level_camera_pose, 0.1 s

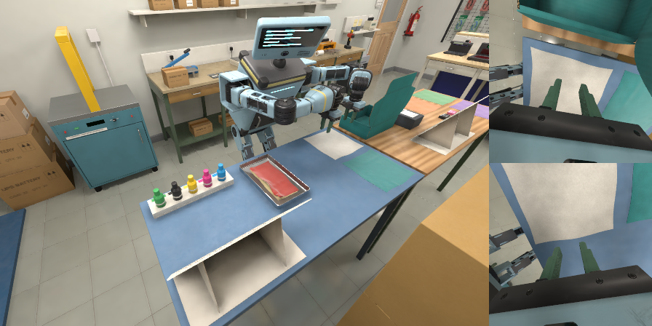R 443 613 1057, -1 100 0, 53 1 -85, 34. L 610 612 1164, 0 100 0, 55 0 -84, 34. Base. Camera 740, 0 63 78, 100 1 0
R611653514499600500553501415034 L653653541500600500555500416034 B500500500

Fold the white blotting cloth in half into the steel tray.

R611660514 L654660540
